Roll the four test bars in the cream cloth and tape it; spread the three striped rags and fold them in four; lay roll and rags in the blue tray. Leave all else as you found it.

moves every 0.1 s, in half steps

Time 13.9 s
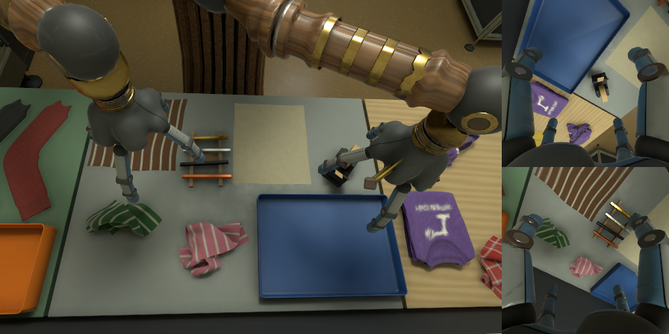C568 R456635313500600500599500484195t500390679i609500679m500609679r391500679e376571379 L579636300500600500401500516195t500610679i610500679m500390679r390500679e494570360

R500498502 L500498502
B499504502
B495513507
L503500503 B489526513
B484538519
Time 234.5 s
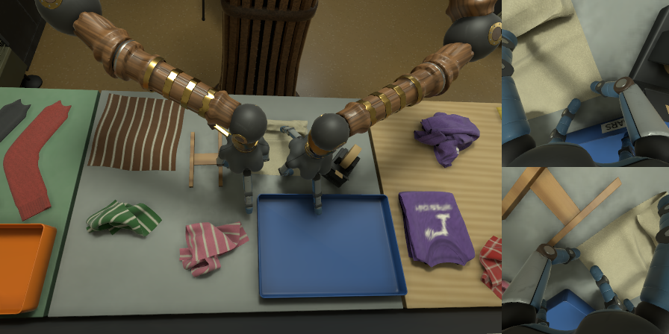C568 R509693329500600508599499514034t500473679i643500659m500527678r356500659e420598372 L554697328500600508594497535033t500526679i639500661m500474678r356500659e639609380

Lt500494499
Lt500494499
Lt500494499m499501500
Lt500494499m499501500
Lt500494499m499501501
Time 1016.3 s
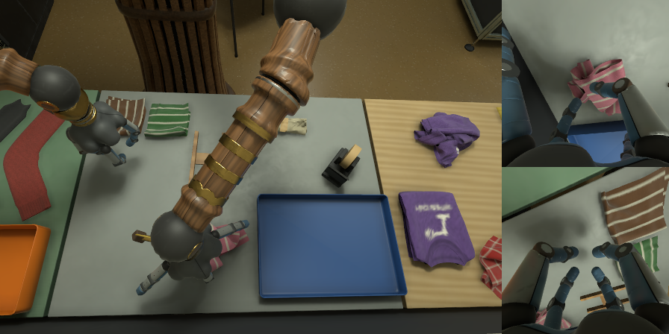C568 R418680335501600507590496543044t500468679i532500679m500532679r468500679e338544344 L481684261500600495442504581030t500525679i646500657m500475679r355500658e529570347

L500496520501462503500m500501500
L502498516501466503500t500499500e500502500
L501502513502474501500
L498504510502480501500
L498508510502482501500
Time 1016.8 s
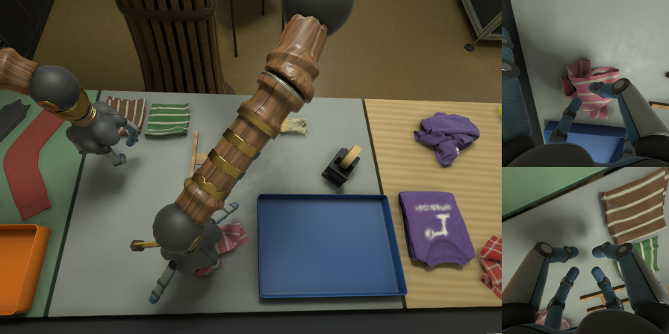C568 R418680335501600507590496543044t500468679i532500679m500532679r468500679e338544344 L481684265500600496421502561028t500524679i646500657m500476679r355500658e532569348

L501512509502482501500
L500514506502482501500
L498514504502484501500
L499514502
L498516504500498500500
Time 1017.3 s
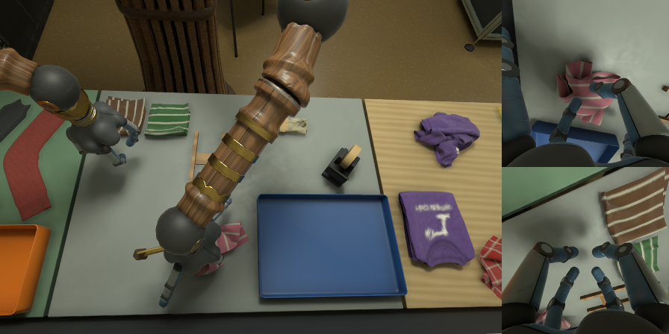C568 R418680335501600507590496543044t500468679i532500679m500532679r468500679e338544344 L481688266500600498413501549028t500524679i646500657m500476679r355500658e530573348

L498518504
L501518503e481514499
L501514503
L501508503
L499504502
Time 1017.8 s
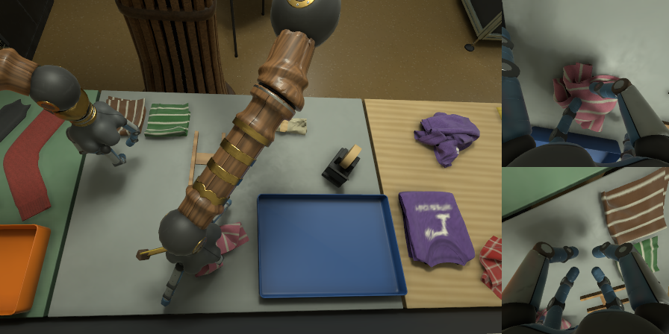C568 R418680335501600507590496543044t500468679i532500679m500532679r468500679e338544344 L481693266500600498413501549028t500524679i646500657m500476679r355500658e528575348

L499500502
hold
hold
Lt500496500m500505500
hold
Lt500495500m500506500
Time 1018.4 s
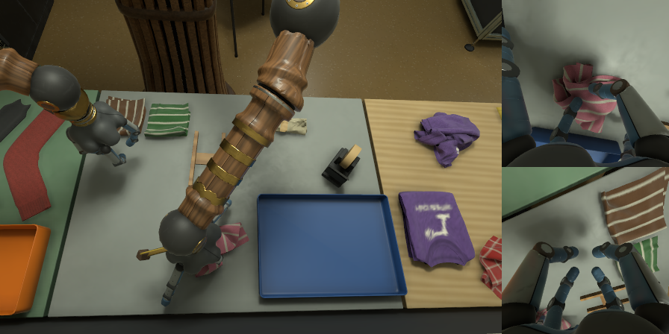C568 R418680335501600507590496543044t500468679i532500679m500532679r468500679e338544344 L481694266500600498413501549022t500521679i646500657m500479679r355500658e528575348

Lt500495500m500506500
Lt500495500m500506500
Lt500495500m500506499
Lt500495500m500506499
Lt500495500m500506500
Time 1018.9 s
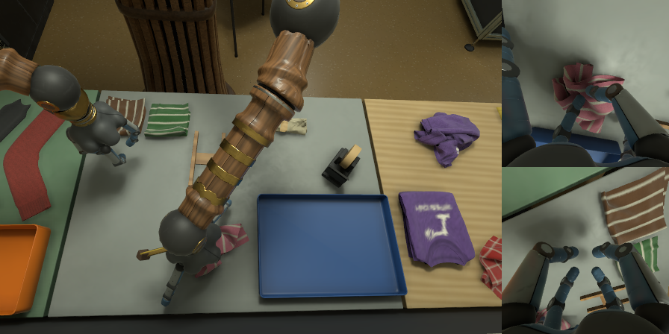C568 R418680335501600507590496543044t500468679i532500679m500532679r468500679e338544344 L481694266500600498413501549008t500514679i646500657m500486679r355500658e528575348

Lt500495500m500505500
Lt500495500m500506500
Lt500494500m500507501
Lt500493500m500508500
Lt500490499m500510497
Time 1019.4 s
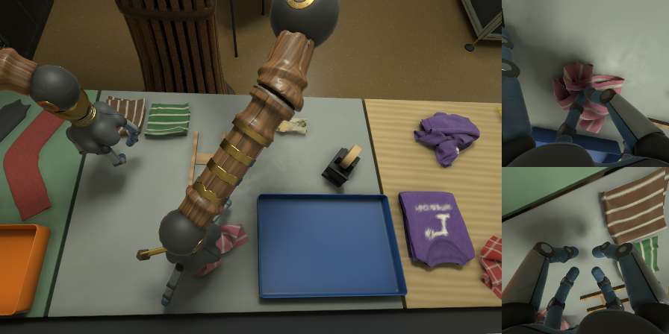C568 R418680335501600507590496543044t500468679i532500679m500532679r468500679e338544344 L481694266500600498413501549000t500509681i646500657m500491683r355500658e528575348

Lt500484490i495500504m500525487r504500504
Lt500475482i493500506m500539475r508500506
Lt500471478i492500506m500547468
Li492500506r508500506
L498500504t500471480i492500506r508500506
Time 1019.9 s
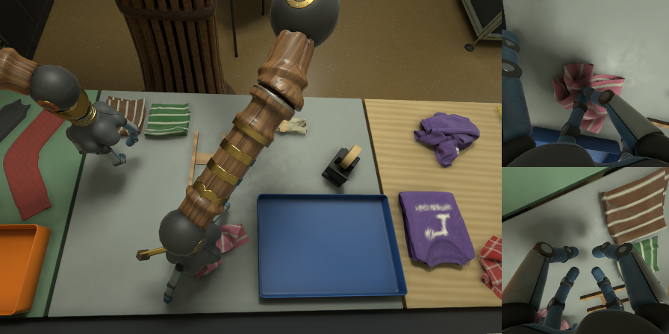C568 R418680335501600507590496543044t500468679i532500679m500532679r468500679e338544344 L481693266499600498413501549000t500509682i637500664m498495682r363500664e528575348

L502504505i492500505m502542470r508500505
L501500503i492500505r508500505
Lt500469479i492500505r508500505
L499500502i492500505r508500505
L499498502i491500505r509500505
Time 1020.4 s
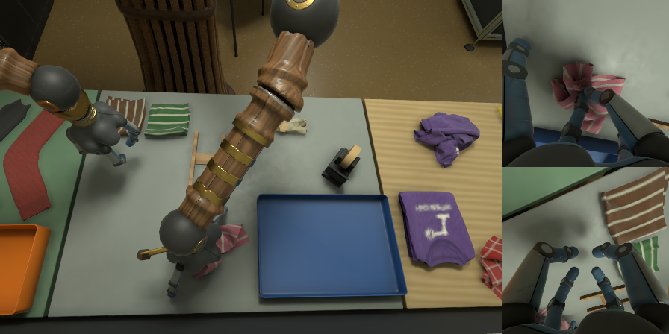C568 R418680335501600507590496543044t500468679i532500679m500532679r468500679e338544344 L481694266500600498413501549000t500510682i625500672m497496681r375500673e528576348

Li491500504r508500504
Li493500503
Lr504500502
hold
hold
L498490504
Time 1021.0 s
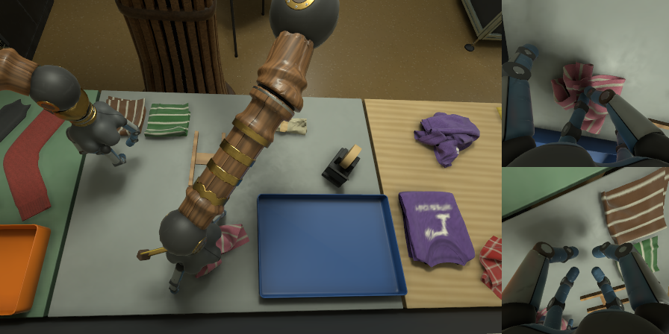C568 R418680335501600507590496543044t500468679i532500679m500532679r468500679e338544344 L481694266500600498413501549000t500510682i616500677m497496681r384500677e528576348

L498482506498500499500
L497476507498502499500
L496472509497504501500
L496466509
L496464509498502499500
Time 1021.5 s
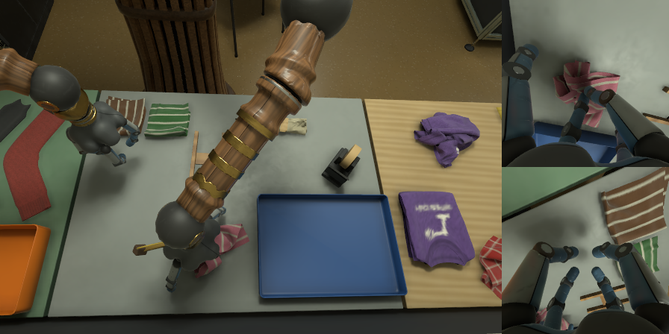C568 R418680335501600507590496543044t500468679i532500679m500532679r468500679e338544344 L480688267500600496414502551000t500510682i616500677m497496681r385500677e532571349

L496468509498504499500e503480497
L497470507
L495476507497502501500
L496480505
hold
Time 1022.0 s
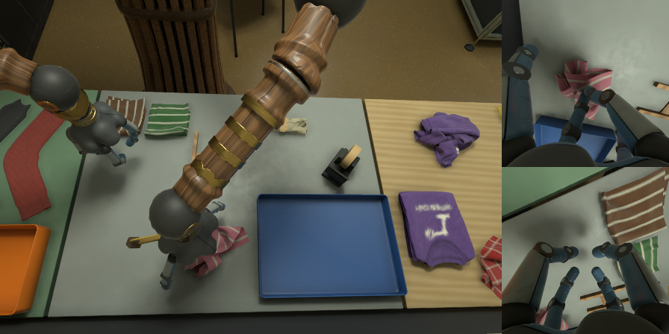C568 R418680335501600507590496543044t500468679i532500679m500532679r468500679e338544344 L479681268500600494415503552000t500510682i616500677m497496681r385500677e536565349

hold
L499498502
hold
hold
L500486504500502500500
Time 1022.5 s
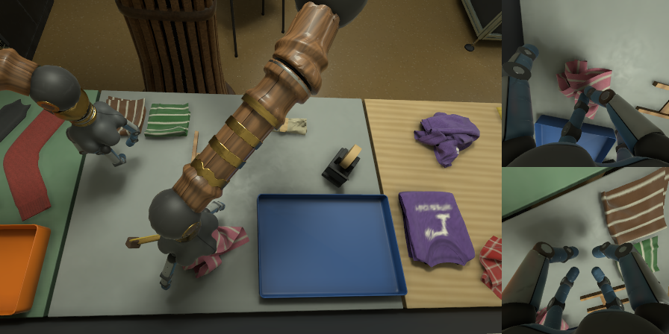C568 R418680335501600507590496543044t500468679i532500679m500532679r468500679e338544344 L479681268500600494415503552000t500510682i616500677m497496681r385500677e536565349

L498474506500504500500
L497464507500504500500
L494458508498506499500e498476495
L494450508498506499500
L492446510500506500500
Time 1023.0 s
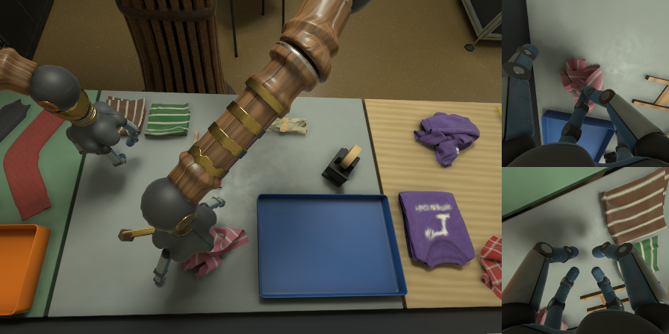C568 R418680335501600507590496543044t500468679i532500679m500532679r468500679e338544344 L479673270500600493417504556000t500510682i616500677m497496681r385500677e539558350

L491442511500506500500
L491442511500506500500e499466497
L491442511501506498500e499464497
L488444512500508500500
L488446514498506499500
